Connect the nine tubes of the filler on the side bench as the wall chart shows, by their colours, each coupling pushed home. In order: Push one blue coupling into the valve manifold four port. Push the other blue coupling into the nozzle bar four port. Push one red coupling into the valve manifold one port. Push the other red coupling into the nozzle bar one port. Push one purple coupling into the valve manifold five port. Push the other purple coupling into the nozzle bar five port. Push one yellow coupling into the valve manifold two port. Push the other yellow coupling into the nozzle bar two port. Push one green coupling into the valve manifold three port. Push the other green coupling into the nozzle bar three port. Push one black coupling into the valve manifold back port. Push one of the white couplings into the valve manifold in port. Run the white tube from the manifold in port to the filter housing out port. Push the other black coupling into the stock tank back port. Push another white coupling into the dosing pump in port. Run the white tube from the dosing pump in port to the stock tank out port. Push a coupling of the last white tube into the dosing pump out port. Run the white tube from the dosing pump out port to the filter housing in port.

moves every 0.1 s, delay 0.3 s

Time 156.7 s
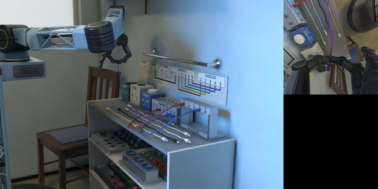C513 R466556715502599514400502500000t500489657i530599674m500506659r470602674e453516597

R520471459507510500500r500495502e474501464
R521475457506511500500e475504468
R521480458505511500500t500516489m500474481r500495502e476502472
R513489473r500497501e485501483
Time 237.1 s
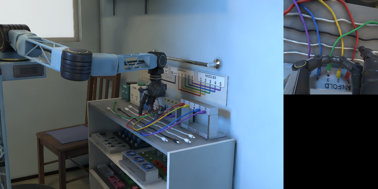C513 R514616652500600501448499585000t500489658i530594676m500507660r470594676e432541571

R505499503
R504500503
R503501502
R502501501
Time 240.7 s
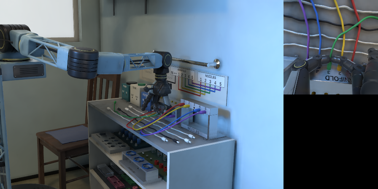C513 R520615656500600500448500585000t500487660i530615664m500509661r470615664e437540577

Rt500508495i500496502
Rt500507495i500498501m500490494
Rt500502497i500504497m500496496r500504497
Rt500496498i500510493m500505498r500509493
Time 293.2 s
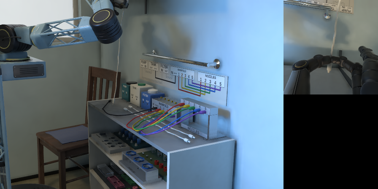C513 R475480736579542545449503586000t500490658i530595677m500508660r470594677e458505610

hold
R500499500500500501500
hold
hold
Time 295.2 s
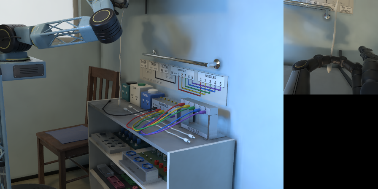C513 R475480736579542545449503586000t500490658i530595677m500508660r470594677e458505610

hold
R491501498
R481501495e494483490
R471502492e490473483
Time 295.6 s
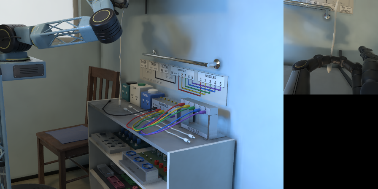C513 R475480736579542545449503586000t500490658i530595677m500508660r470594677e458505610

R466505488t500509494m500485491e491479487
R466510486t500511493m500482489e491485487
R469513482499500503500t500513492m500480487e485479478
R475520474495500509500t500515490m500477484e485487474
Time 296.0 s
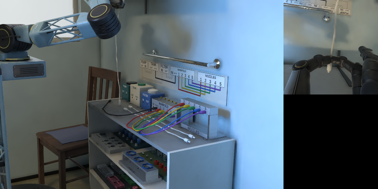C513 R467480734579542545449503586000t500490658i530595677m500508660r470594677e455499607

R484528466491500516500t500516489m500475482e488504474
R495534464489500521500t500518487m500472479e489514475
R500534464488501522500e479499466
R504536465488501522500e466483455
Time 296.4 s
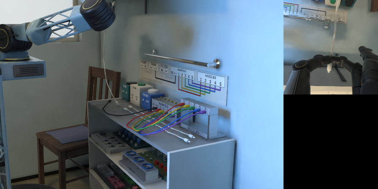C513 R453486726577547544449503586000t500491658i530595677m500508659r470594677e450492598

R507537465489501521500e459476454
R511539465491502519500e469493464
R514540467492503517500e477503472
R516541468493504516500e478502475
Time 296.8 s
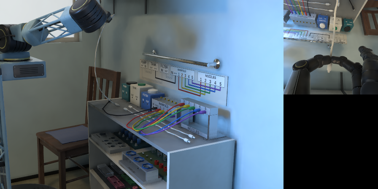C513 R452502710559574533449501586000t500491657i530595677m500508659r470594677e440492583

R514540468494504514500e483508480
R514541469495504512500e490520484
R515543472495503511500e494524487
R516544474494502510500e497524491
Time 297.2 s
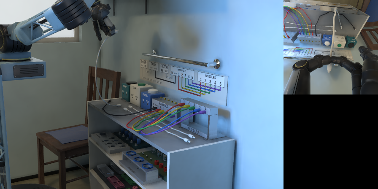C513 R457520695538590522453499588000t500491657i530595677m500508659r470594677e428490569

R516545478494501509500e499522494
R520546482494501509500e503520499
R524546485494501509500e507521502
R527545490495500507500e511521508
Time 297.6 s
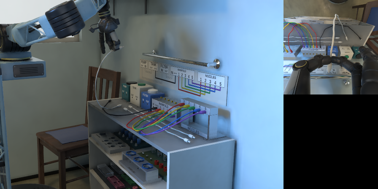C513 R463539682523596514457497590000t500491657i530595677m500508659r470594677e424500563

R528545495496500506500e513519511
R525547501496500505500e515519513
R523548506497500503500e516524515
R521548510498499502500e516524516
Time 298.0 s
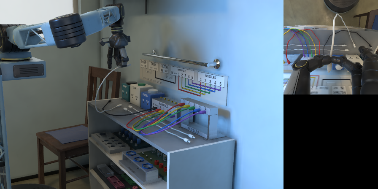C513 R472560675509599506457498590000t500491657i530595677m500508659r470594677e427510564

R520549512498497501500
R520549513499496501500e515525519
R520548514499495500500e513526517
R521548512500495500500e511526517
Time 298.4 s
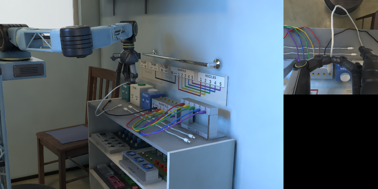C513 R482581676502600502457499590000t500491657i530595677m500508659r470594677e434520570

R522546512500495499500e510525517
R520536508500496498500
R515524505
R509511502501499499500
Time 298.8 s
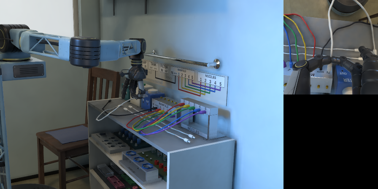C513 R491603681499600500451499587000t500491657i530595677m500508659r470594677e440531578

hold
Rt500516489i500499500m500473481
R499499501500500499500t500513491i500497501m500478485r500497501
Rt500510493i500495502m500483489r500494502
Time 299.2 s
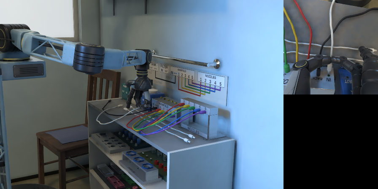C513 R498615683499600500448499585000t500491657i530595677m500508659r470594677e443537583

Rt500508495i500497501m500486492r500496501
Ri500499500r500501500
R502500501i500502499r500503499
R504500503i500503499r500503499
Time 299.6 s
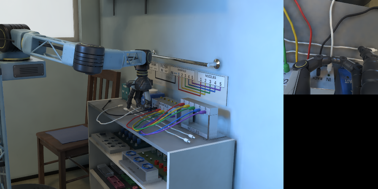C513 R498615683500600500447500585000t500491657i530592677m500508660r470592677e442537582

R505500504i500503499r500502499
R505500503
R505500503
R504500503
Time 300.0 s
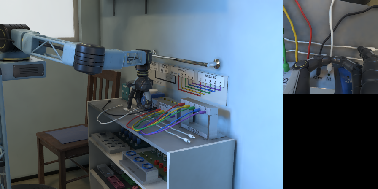C513 R499615684500600500447500585000t500490658i530592677m500508660r470592677e443537583

R503500503
R502501502
R502501501
R502502501
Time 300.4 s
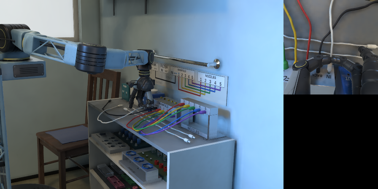C513 R501615685500600500447500585000t500490658i530593677m500508660r470594677e444536585

R502502501
R502502501
R502502501
R503502502t500509494i500501499m500485490r500501500
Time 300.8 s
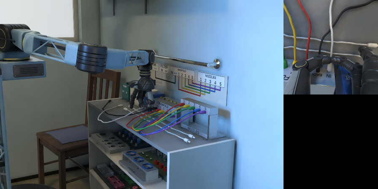C513 R502616686500600500447500585000t500490658i530593677m500508660r470594676e445537586

R503501502t500511493m500482488
R503499502t500513491m500479486
R504499502t500515490m500477484e501503502
R504499502t500516488m500474481
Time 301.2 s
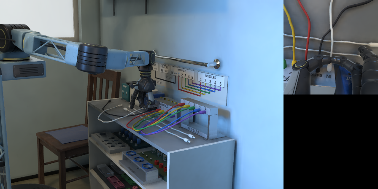C513 R502617686500600500448500585000t500490658i530594677m500508660r470594676e445537587

R505499502t500518487m500472479
R505499503
R505499503
R506499504
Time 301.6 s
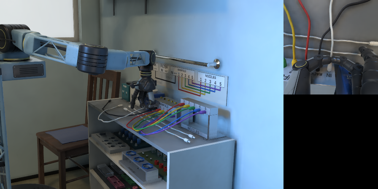C513 R503616686500600500448500585000t500491658i530594676m500508660r470595676e446538587

R507499505
R508499505
R509499505
R508500505t500517488m500473480
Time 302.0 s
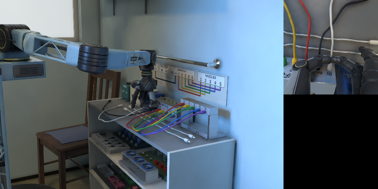C513 R504616687500600500448500585000t500491658i530594676m500508660r470595676e446537588

R509500505t500515490i500502500m500476484r500501499
R510500506t500513491i500504499m500479486r500503498
R501501500500500500500t500511493i500505498m500482489r500506497
Rt500509494i500506497m500485491r500507496
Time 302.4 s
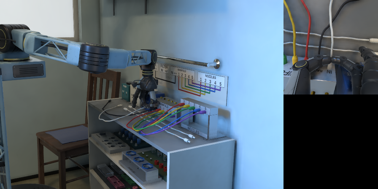C513 R505615688500600500448500585000t500491658i530594676m500508660r470595676e447537589

Rt500506496i500508496m500489494r500508496
Rt500507496i500508495m500488493r500508496
Rt500508495i500506496r500507496
Ri500504497m500487492
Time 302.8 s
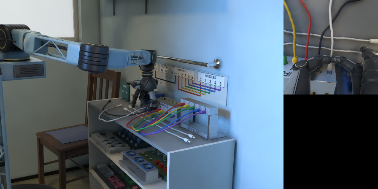C513 R505616687501600500448500585000t500491658i530600674m500508660r470600674e447536588

Rt500509494m500486491
Rm500485491
R502501501t500510494
R499501500i500499501m500484490r500499501
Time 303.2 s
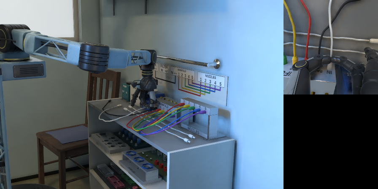C513 R505616687500600500448500585000t500490658i530608669m500509660r470608669e447536589

R497501498t500511493m500483489
Ri500498501r500498501
Ri500497502m500482488r500497502
Rt500512492i500495503m500481488r500495503
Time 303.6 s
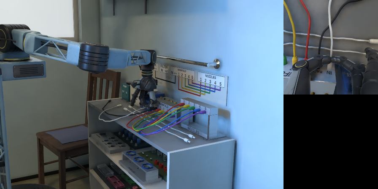C513 R505616687500600500448500585000t500490658i530609669m500508660r470609669e447536588

R499500500m500481487
Ri500498501m500481488
Rt500505495i500506496m500489492r500506496
Rt500496499i500515490m500502498r500516489
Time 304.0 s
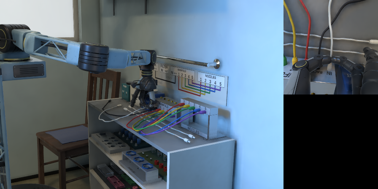C513 R504616687500600500448500585000t500490658i530605671m500508660r470605671e446536588

Rt500490501i500519487m500509500r500516489
Rt500491500i500515489m500508500r500513490
Rt500491500m500507501r500508494
Rm500503500
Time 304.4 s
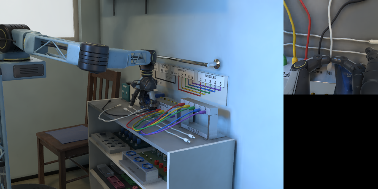C513 R504616687500600500448500585000t500488658i530614665m500510659r470614665e447536588

Rt500496500
R500496500t500497500
R498484499
R492473497500499500500t500500501e496488491
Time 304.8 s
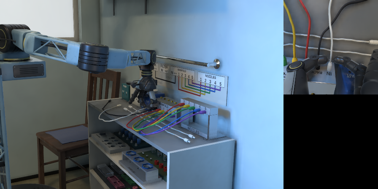C513 R504616687500600500448500585015t500479657i530625657m500518660r470625657e446536588

R479469495t500502500e492487485
R466472495500498501500t500503500e489487481
R454481501500495501500e490491484
R448490510500493501500e494496491
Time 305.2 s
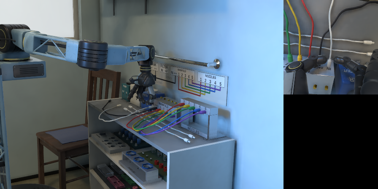C513 R501608686500600500447500585017t500477658i530625657m500518660r470625657e446533586

R447496517500491501500e499500499
R450498523500490501500e505499507
R455500532500490501500e513500519
R461503539500489502500e518505527
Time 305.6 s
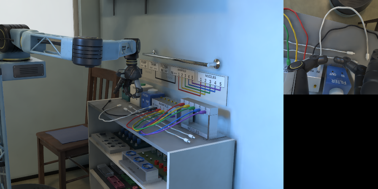C513 R481600688501600500440500580015t500480657i530625657m500518660r470625657e442529580

R466507544501488502500e521508536
R470514544501488502500e521512539
R476525540501492502500e517518536
R483532532501496501500e511523528
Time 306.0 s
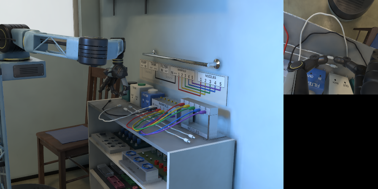C513 R463601703500600500428500570015t500480657i530625657m500518660r470625657e446530587

R492530519501498500500m500499500
R497524508
R500512502
hold
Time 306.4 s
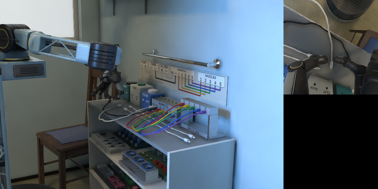C513 R454612719498600501421498562015t500480657i530625657m500518660r470625657e454536602

hold
hold
R505502507500499500500
R510504514
R511509516500499500500e505508516
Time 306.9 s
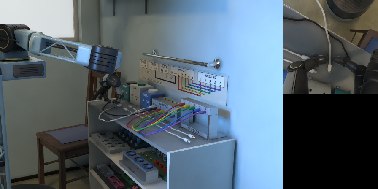C513 R454617720498600501421498562014t500480658i530625657m500517660r470625657e455540604

R509512513
R506513509
R503512505
R501510502
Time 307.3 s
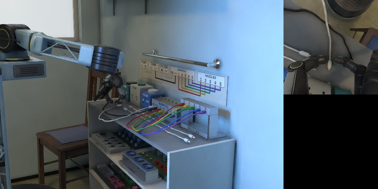C513 R457619725498600501420498561014t500480658i530625657m500517660r470625657e456541609

R501507500t500501500m500499500
Rt500505500m500495500
hold
Rm500495500
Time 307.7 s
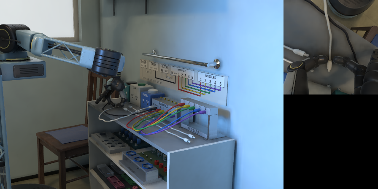C513 R459624727498600501420498560014t500480658i530625657m500517660r470625657e457544612

Rt500504500m500495500
Rm500495500
Rt500504500m500495500
Rt500504500m500494500
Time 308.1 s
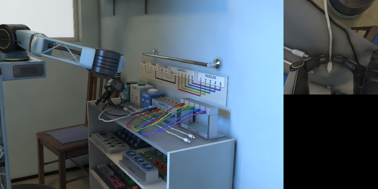C513 R459625727498600501420498560005t500484658i530625657m500513660r470625657e457544612

Rt500503498m500494497
Rt500511493i500497503m500482489r500496503
Rt500518488i500493506m500473480r500493506
Rt500519487i500491508m500471478r500493506
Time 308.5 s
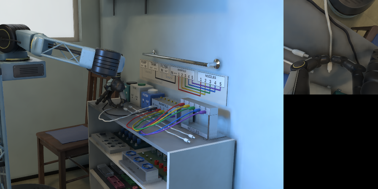C513 R459625727499600501420498560001t500486659i530625657m500510661r470625657e457544612

R500498500t500517489i500492506m500475481r500492506
R500487500t500513492i500492506m500479486r500492506
R501473499t500510494i500490507m500484490r500492506e502486498
R504459494500504500500t500508496m500487492r500492505e501479494
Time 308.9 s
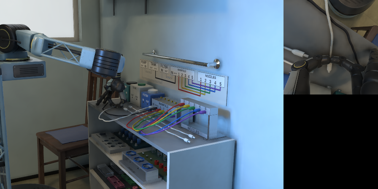C513 R459625727498600501420498560000t500489657i530619662m500506659r470619662e457544612

R510451488499508499500t500509495i500499500m500485491r500492505e500473489
R516453480499511499500t500511493m500482488r500493504e497472484
R522461472499513500500t500513492i500504497m500479486r500493504e492478475
R528478462499512500500t500515490i500506496m500477483e487487469
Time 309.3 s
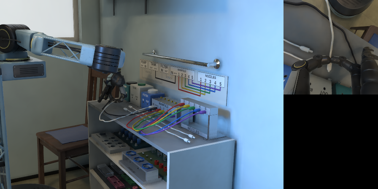C513 R460614726499600502422498562000t500489658i530605672m500507660r470609669e457538610

R532495456499510500500t500517489m500474481r500496502e483495464
R535505456499509500500t500518488m500472478r500497501e482503466
R535511460500509500500t500515490i500505497m500476482r500497501
R531527475500508500500t500512493i500503498m500480487r500495502
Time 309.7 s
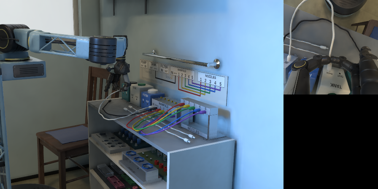C513 R469598714500600501434500575000t500489657i530601674m500507660r470601674e454529599

R526541490499507500500t500509494m500484490r500495502
R520537502i500503498e503518508
R515524507t500511493m500481488r500499500e505515512
R508511505500500499500t500513491m500479485
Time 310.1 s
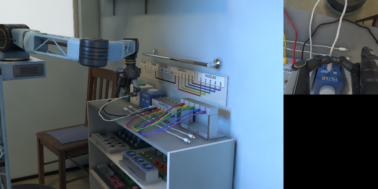C513 R484604698500600501444499583000t500489658i530604673m500507660r470596676e447532588

Rt500515490i500505497m500476483r500501499
Rm500477484r500501500
Rt500511493i500502499m500482488r500497501
Rt500509495m500486491r500497501
